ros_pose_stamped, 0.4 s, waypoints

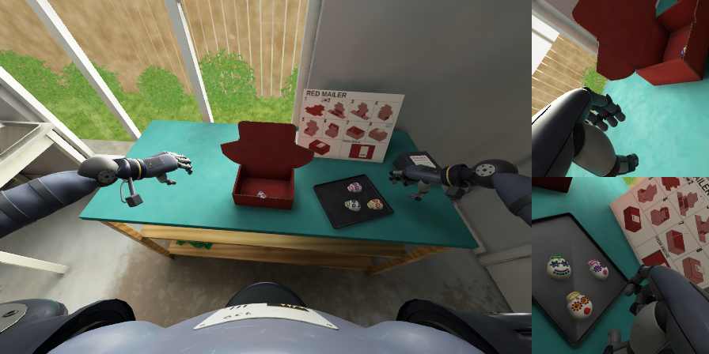R 472 -485 913, 0 0 -100, 84 54 0, 31, tips 16 15 108, 16 79 108, 6 43 74, -10 40 66, -21 39 60. L 502 298 955, 31 -3 -95, -61 76 -22, 47, tips 15 -16 125, 21 -78 125, 4 -78 126, -13 -78 121, -27 -80 109. Base. Head 0 53. Camera 124 0 1448, 61 0 -80, 0 -100 0
right_pose: {position: {x: 0.4721, y: -0.4846, z: 0.9133}, orientation: {x: -0.481, y: -0.877, z: -0.001, w: 0.001}}
right_gripper: {position: 0.0306}
right_thumb: {thumb_x: 0.0161, thumb_y: 0.0155, thumb_z: 0.1076}
right_index: {index_x: 0.0158, index_y: 0.0788, index_z: 0.1076}
right_middle: {middle_x: 0.0063, middle_y: 0.0435, middle_z: 0.0742}
right_ring: {ring_x: -0.0099, ring_y: 0.0398, ring_z: 0.0660}
right_little: {little_x: -0.0214, little_y: 0.0392, little_z: 0.0595}
left_pose: {position: {x: 0.5020, y: 0.2984, z: 0.9549}, orientation: {x: -0.338, y: 0.928, z: -0.069, w: 0.142}}
left_gripper: {position: 0.0469}
left_thumb: {thumb_x: 0.0148, thumb_y: -0.0157, thumb_z: 0.1247}
left_index: {index_x: 0.0206, index_y: -0.0777, index_z: 0.1252}
left_middle: {middle_x: 0.0043, middle_y: -0.0775, middle_z: 0.1256}
left_ring: {ring_x: -0.0127, ring_y: -0.0780, ring_z: 0.1215}
left_little: {little_x: -0.0272, little_y: -0.0800, little_z: 0.1092}
base: {forward: 0.0000, left: 0.0000, turn_left: 0.000}
head: {pan: 0.000, tilt: 0.921}

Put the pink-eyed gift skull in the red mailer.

right_pose: {position: {x: 0.5539, y: -0.3893, z: 0.8361}, orientation: {x: -0.472, y: -0.881, z: -0.003, w: 0.001}}
right_gripper: {position: 0.0313}
right_thumb: {thumb_x: 0.0159, thumb_y: 0.0157, thumb_z: 0.1074}
right_index: {index_x: 0.0162, index_y: 0.0785, index_z: 0.1076}
right_middle: {middle_x: 0.0063, middle_y: 0.0437, middle_z: 0.0735}
right_ring: {ring_x: -0.0099, ring_y: 0.0398, ring_z: 0.0662}
right_little: {little_x: -0.0210, little_y: 0.0393, little_z: 0.0589}
left_pose: {position: {x: 0.5021, y: 0.2982, z: 0.9549}, orientation: {x: -0.338, y: 0.928, z: -0.069, w: 0.142}}
left_gripper: {position: 0.0471}
left_thumb: {thumb_x: 0.0149, thumb_y: -0.0155, thumb_z: 0.1247}
left_index: {index_x: 0.0206, index_y: -0.0778, index_z: 0.1252}
left_middle: {middle_x: 0.0043, middle_y: -0.0776, middle_z: 0.1255}
left_ring: {ring_x: -0.0127, ring_y: -0.0782, ring_z: 0.1215}
left_little: {little_x: -0.0272, little_y: -0.0802, little_z: 0.1091}
